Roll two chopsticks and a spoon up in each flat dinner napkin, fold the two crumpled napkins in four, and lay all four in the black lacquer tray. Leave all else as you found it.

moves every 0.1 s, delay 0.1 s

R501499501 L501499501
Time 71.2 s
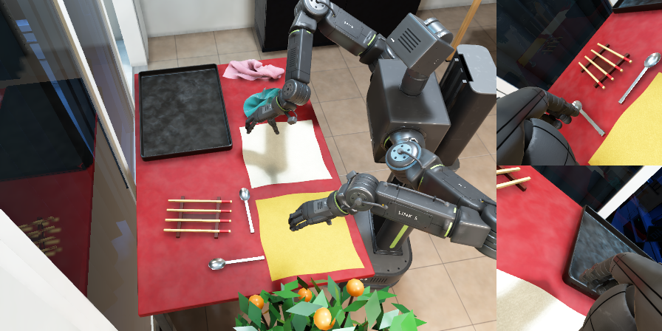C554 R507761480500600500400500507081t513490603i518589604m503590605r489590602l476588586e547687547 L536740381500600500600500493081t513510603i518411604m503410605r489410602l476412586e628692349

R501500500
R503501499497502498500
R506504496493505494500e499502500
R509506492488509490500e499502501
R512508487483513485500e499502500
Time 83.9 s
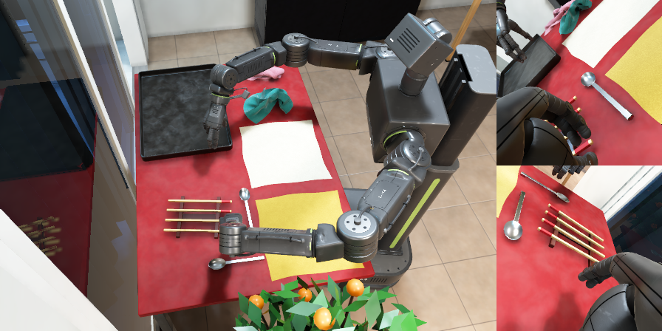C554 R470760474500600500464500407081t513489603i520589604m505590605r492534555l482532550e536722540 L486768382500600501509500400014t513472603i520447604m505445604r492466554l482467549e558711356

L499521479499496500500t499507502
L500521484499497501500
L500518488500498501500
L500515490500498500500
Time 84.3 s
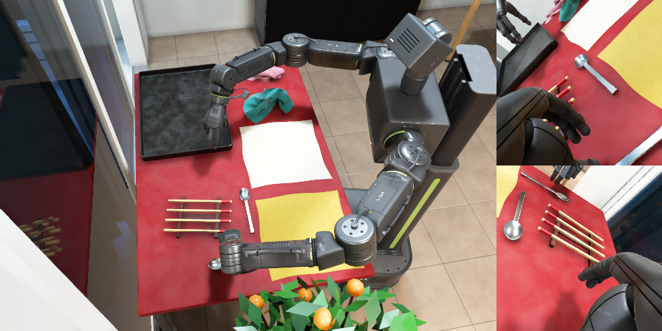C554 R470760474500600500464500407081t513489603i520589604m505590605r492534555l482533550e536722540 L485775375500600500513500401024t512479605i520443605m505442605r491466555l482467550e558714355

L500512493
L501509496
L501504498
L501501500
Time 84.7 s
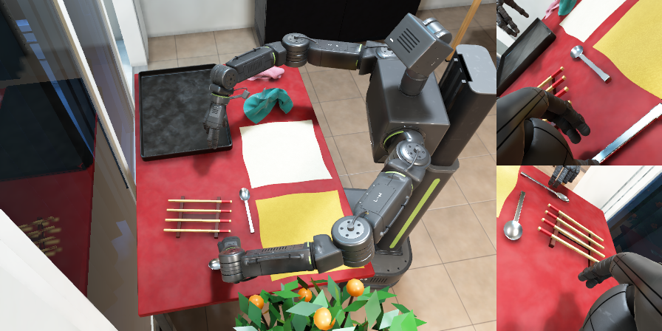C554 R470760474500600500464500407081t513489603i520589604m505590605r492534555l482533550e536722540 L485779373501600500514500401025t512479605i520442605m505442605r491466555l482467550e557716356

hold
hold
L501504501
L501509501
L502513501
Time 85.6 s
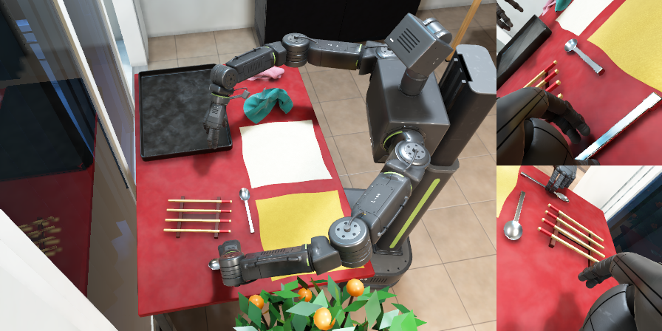C554 R470760474500600500464500407081t513489603i520589604m505590605r492534555l482532550e536722540 L485785373501600500514500401025t512479605i520442605m505442605r491466555l482467550e555719357

hold
L501499501
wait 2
Lt500496500i500502500m500502500
Lt500493500i500504500m500504500
Li500505500m500504500
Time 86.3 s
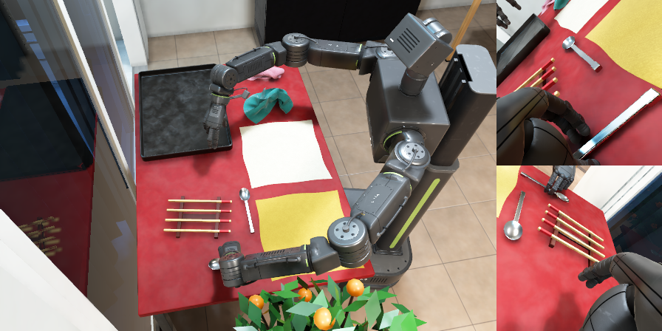C554 R470760474500600500464500407081t513489603i520589604m505590605r492534555l482532550e536722540 L485786373500600500514500401022t512478605i520443605m505443605r491466555l482467550e555720357

Lt500494499i500505500m500504500
Lt500494499i500505500m500504500
Lt500495500i500505500m500504500
Li500505500m500505500
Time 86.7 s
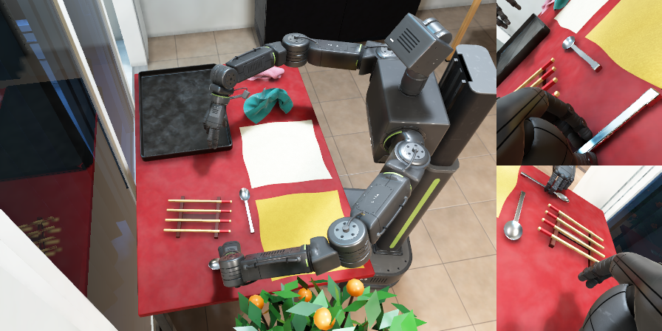C554 R470760474500600500464500407081t513489603i520589604m505590605r492534555l482532550e536722540 L485786373500600500514500401009t512471604i520449605m505448605r491466555l482467550e555720357

Lt500502500i500500499m500505500
Lt500497499i500502499m500501500
Lt501490497i499504499m500502499r500500499l500500499
Lt502483494i499507498m499504497r500500497l501500498
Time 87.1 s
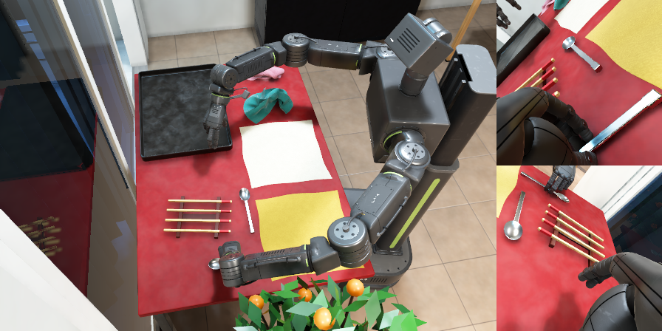C554 R470760474500600500464500407081t513489603i520589604m505590605r492534555l482533550e536722540 L485786373500600500514500401008t512471605i520451605m506451606r491466555l482467550e555720357

Lt502483494i498508497m499506497
Li498509497l501500498
Lt502485495r500500498l501500498
Lr500500498
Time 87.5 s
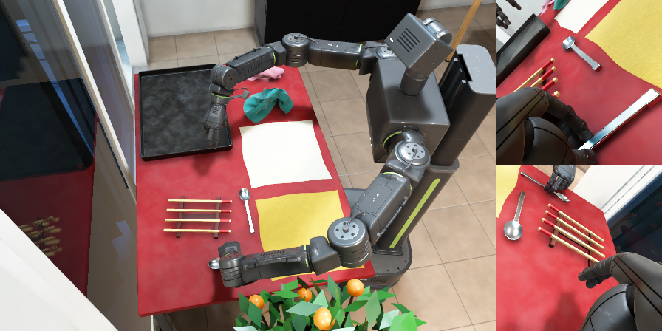C554 R470760474500600500464500407081t513489603i520589604m505590605r492534555l482532550e536722540 L485786373500600500514500401005t512469604i519451606m505451605r492466552l483467547e555720357

Li499509497r500500498l500500498
hold
Lr500500498l500500498
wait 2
R501497501 L501497501t501485494r500499498l500499499
R501492501e500495498 L501492501e499492501
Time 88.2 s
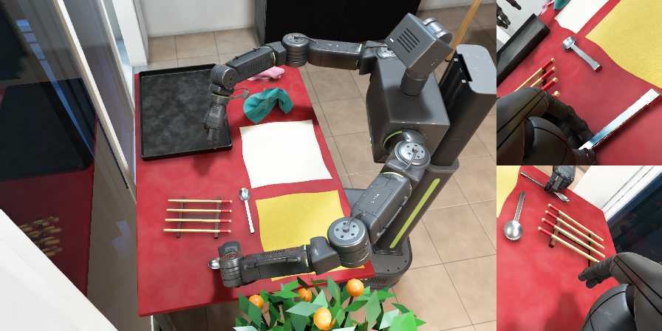C554 R470759474500600500464500407081t513489603i520589604m505590605r492534555l482533550e536722540 L485786373501600500514500401005t512469605i520451606m505451605r492466549l482467544e555720357

R501483501e499486497 L501483501e498484501
R502474501e499478498 L502473501e499476500
R502470501e499474497 L502469501e500475500
R502470501e499474497 L502470501t503486495m500507497r500499499l500499499e499474501
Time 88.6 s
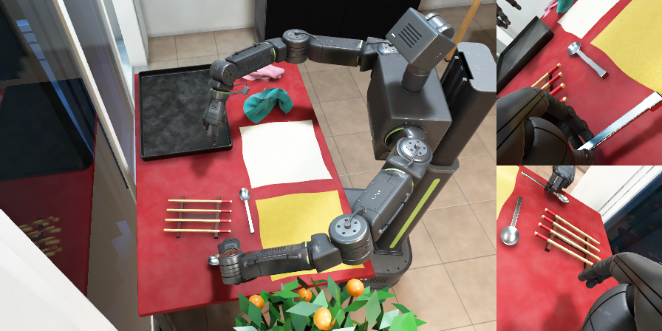C554 R470752474500600500464500407081t513489603i520589604m505590605r492534555l482532550e536716540 L485778373500600500514500401005t511469604i520452606m505450605r492466548l482466544e556713357

R501471501e499473497 L501471501e498473501
R501471501e499472497 L501471501e498472502
R501471501e499472498 L501470501e498472501
R502473501e499474498 L501472501e498474501
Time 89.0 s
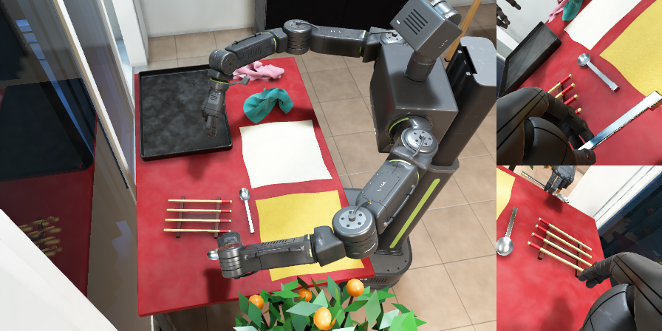C554 R470742474500600500464500407081t513489603i520589604m505590605r492534555l482533550e536706539 L485769373500600500514500401005t512469604i520452606m505451605r492465547l482465543e556703357

R502475501e500475498 L501474501e498475502
R501479501e500477498 L501479501e497476503
R501486501 L501486501
hold
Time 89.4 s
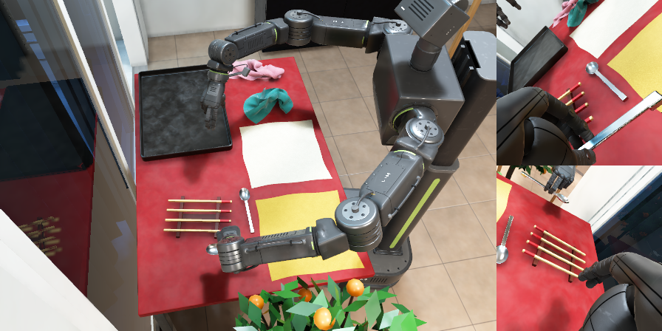C554 R470735474500600500464500407081t513489603i520589604m505590605r492534555l482533550e536698540 L485761373500600500514500401005t512469604i520452606m505451605r492465547l482465543e555695357

hold
hold
hold
hold
R502499501 L504499503500497501500
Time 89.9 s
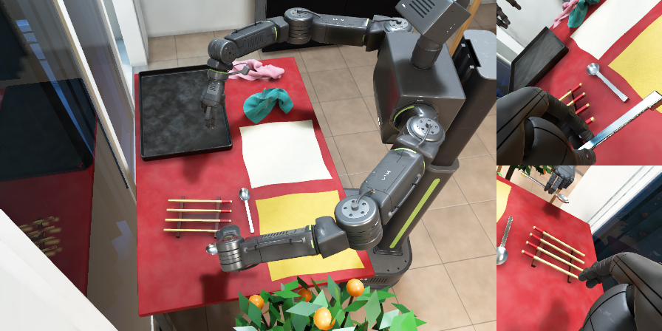C554 R470735474500600500464500407081t513489603i520589604m505590605r492534555l482532550e536698540 L485761373500600500514500401005t512469604i520452606m505451605r492465547l482465543e555695357

L506499505500495501500
L509500507500492500500
L510500509500490500500e516501488
L513501511500487500500
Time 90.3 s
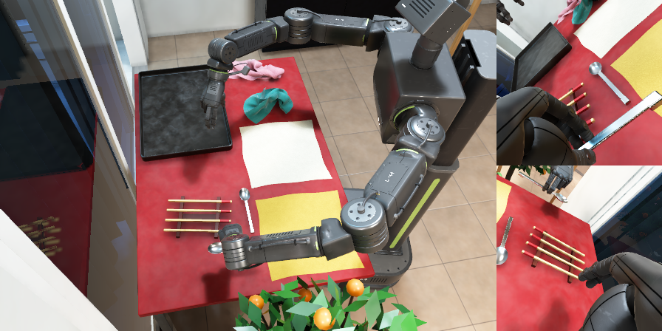C554 R470735474500600500464500407081t513489603i520589604m505590605r492534555l482532550e536698540 L487761375500600500522500402005t512469604i520452606m505451605r492465547l482465543e560694354

L515502513500484501500
L518503514500482501500
L519504515500480500500
L520505515500480500500i498509496r499499500
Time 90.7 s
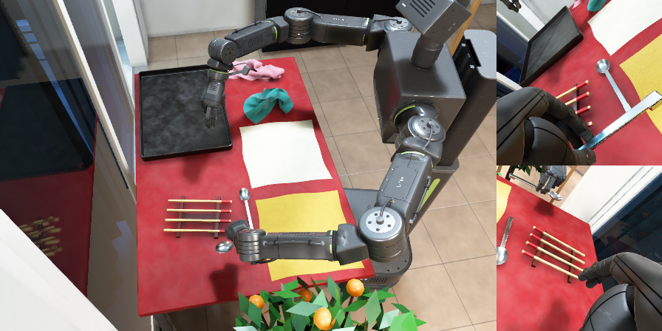C554 R470735474500600500464500407081t513489603i520589604m505590605r492534555l482532550e536698540 L492763379500600499541500409005t512469604i520452606m505451605r492465547l482465543e569694348

L520505515500479500500
L521505514500479500500
L521506513501479500500
L521506511501480500500
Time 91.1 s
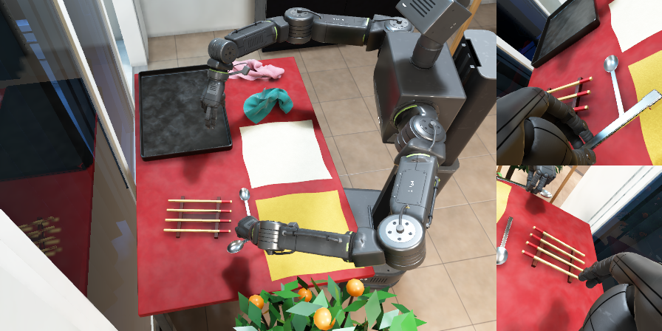C554 R470735474500600500464500407081t513489603i520589604m505590605r492534555l482533550e536698540 L499765383500600499562499422005t512469604i520452605m505451605r491464547l482465543e578694344

L521507510501480500500
L521507509500479500500
L521507509500479500500
L521508509500479500500
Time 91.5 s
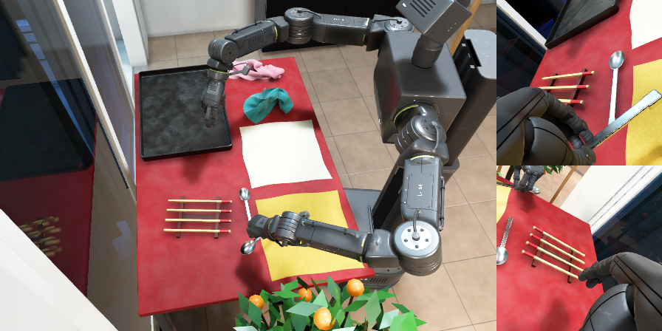C554 R470735474500600500464500407081t513489603i520589604m505590605r492534555l482532550e536698539 L506768386500600499580500439005t512469604i520452605m505451605r491464547l482465543e586696342

L521509508501479500500
L522510507500479500500
L522510507500479500500
L521511507500480500500
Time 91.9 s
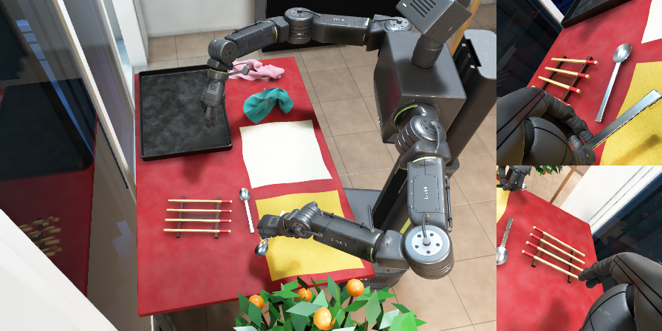C554 R470735474500600500464500407081t513489603i520589604m505590605r492534555l482532550e536698539 L513772388500600500592500461005t512469604i520452605m505451605r491464547l482465543e592698341

L520511507500480500500
L520511506500480500500
L519510506500481501500
L518510505500482501500
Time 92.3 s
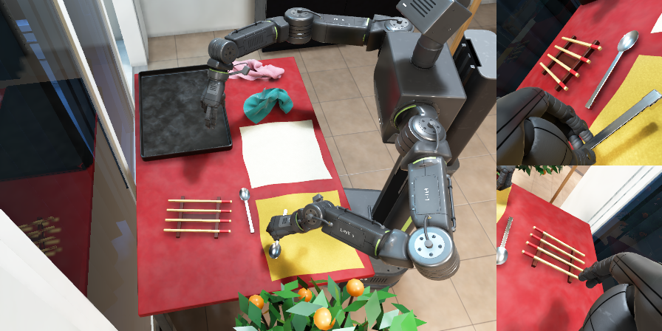C554 R470735474500600500464500407081t513489603i520589604m505590605r492534555l482532550e536698539 L520776390500600500599500483005t512469604i520452605m505451605r491464547l482465543e593699340

L516509505500484501500
L514508504500486500500
L513508504500487500500
L512508503500489500500
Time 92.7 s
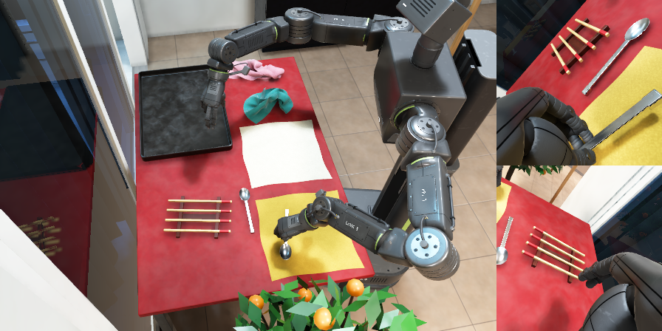C554 R470735474500600500464500407081t513489603i520589604m505590605r492534555l482533550e536698539 L525779391499600500600501501005t512469604i520452605m505451605r491464547l482465543e592699341

L511507503500490500500
L510505502500492500500
L508504502500493500500
L507503501500495500500
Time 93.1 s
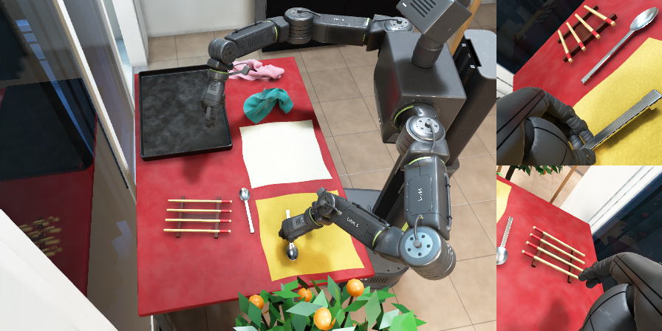C554 R470735474500600500464500407081t513489603i520589604m505590605r492534555l482533550e536698539 L528781392499600500599501512005t512469604i520452605m505451605r491464547l482465543e590700341

L505502502500496500500
hold
hold
hold
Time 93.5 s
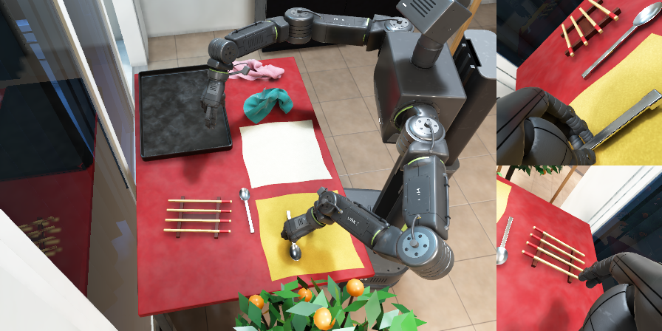C554 R470735474500600500464500407081t513489603i520589604m505590605r492534555l482532550e536698539 L529782392499600500599501516005t512469604i520452605m505451605r491464547l482465543e589700341

L501502500500499500500
L501504500500497500500
L501506501500496500500
L501506501
L501505501500497500500
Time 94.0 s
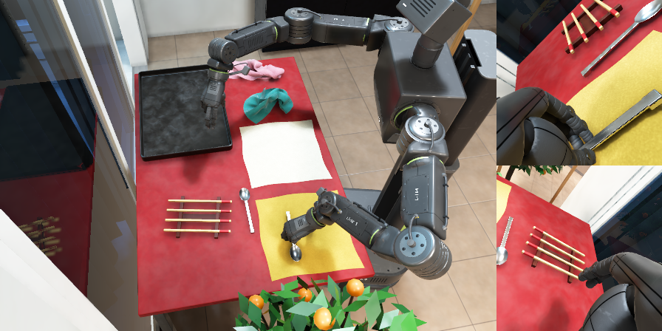C554 R470735474500600500464500407081t513489603i520589604m505590605r492534555l482533550e536698539 L529784392499600500598501519005t512469604i520452605m505451605r491464547l482465543e587700342

L501504501
Le498504502
L500500500499499500500
L501499500
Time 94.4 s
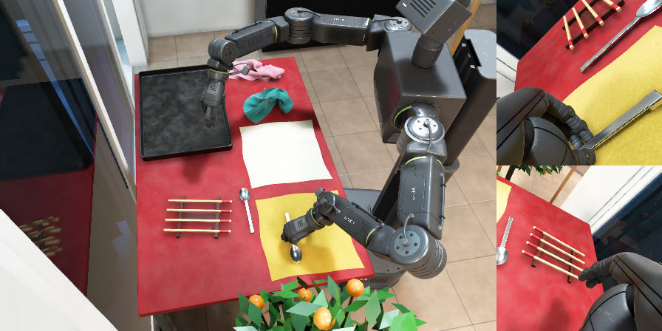C554 R470735474500600500464500407081t513489603i520589604m505590605r492534555l482532550e536698539 L529785392499600500598500521005t512469604i520452605m505451605r491464547l482465543e586701342

hold
L501499501
Lt502490497i499507498m500505498
Lt501496499i500502499m500502499
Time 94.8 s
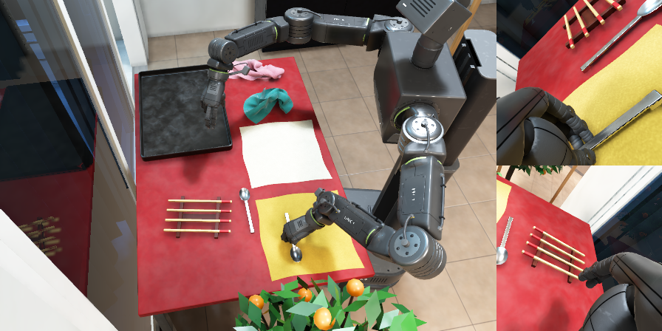C554 R470735474500600500464500407081t513489603i520589604m505590605r492534555l482532550e536698539 L529785392500600499598501521005t512469605i520452605m505451605r491464547l482465543e586701342

Lt500501500i500499500m500499500
Lt500501500m500498500
Lt500501500i500498500m500498500
Lt500502500i500498500m500497500
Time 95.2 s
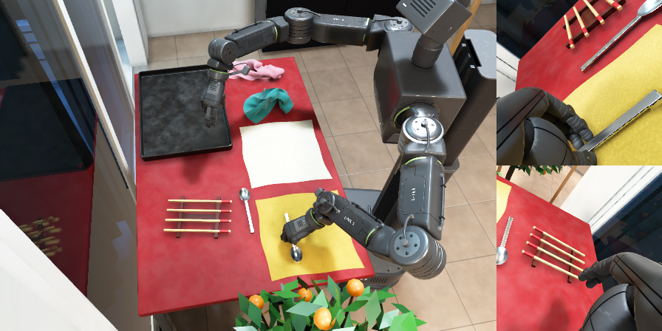C554 R470735474500600500464500407081t513489603i520589604m505590605r492534555l482533550e536698539 L529785392500600499598501521009t512471605i520450605m506449605r491464547l482465543e586701342

Lt500506500i500494500m500495500r500501501l500500501
Lt500507500i500493500m500494500r500500503
Lr500500504l501502504
Lr501503504l501503504
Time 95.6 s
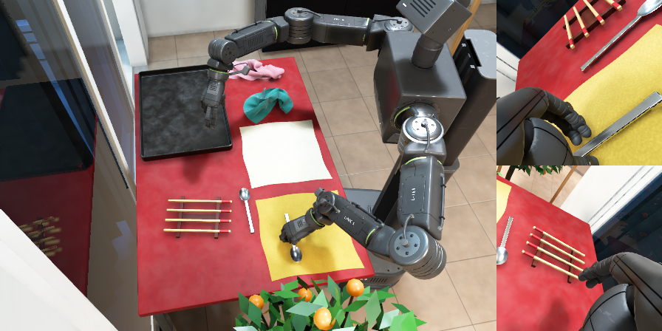C554 R470735474500600500464500407081t513489603i520589604m505590605r492534555l482533550e536698539 L529785392500600499598501521022t512478605i520443605m506443605r491464550l482466545e586701342

Lt501501500r501502504l501501504
Lr500501504l500500503
hold
hold
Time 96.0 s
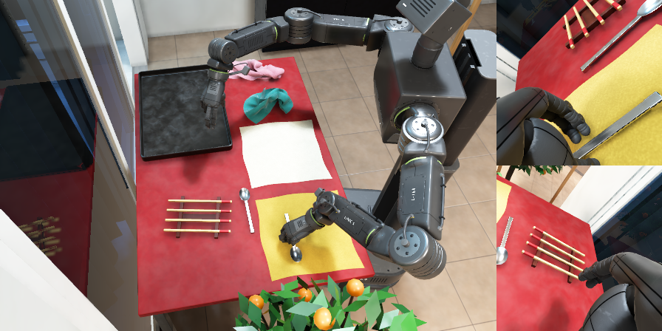C554 R470735474500600500464500407081t513489603i520589604m505590605r492534555l482533550e536698539 L529785392500600499598501521024t513479605i520442605m506442605r492466555l482467549e586701342

L501494501l500500501
L501487501
L498479503
L493476506
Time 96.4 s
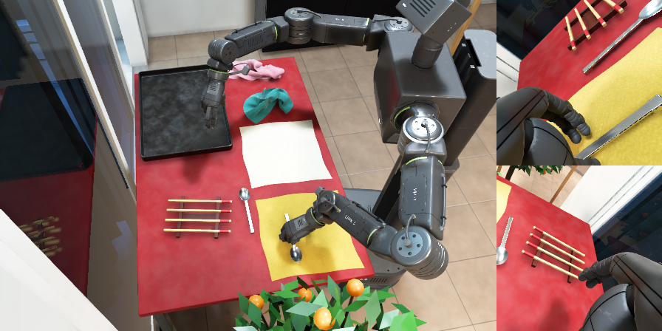C554 R470735474500600500464500407081t513489603i520589604m505590605r492534555l482532550e536698539 L529782392499600500598501521024t513479605i520442605m506442605r491466555l482467550e588701342

L482478514500501500500
L470483521
L460488528500502500500
L456492531
